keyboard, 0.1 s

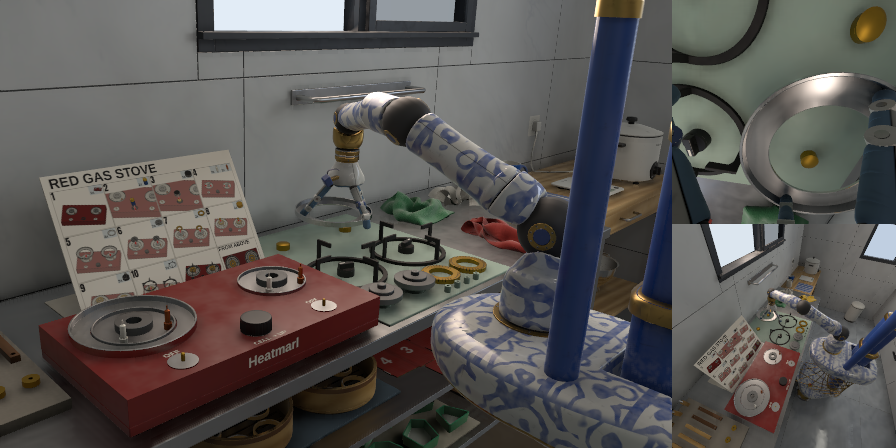R 37 501 1576, -1 100 -1, -48 0 88, 142, tips 0 -109 127, 86 55 137, -89 55 134. Base. Camera 576, 1 31 95, 100 -4 0

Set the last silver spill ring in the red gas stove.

> a5 r5 s23 q4 middle 1 -1 2
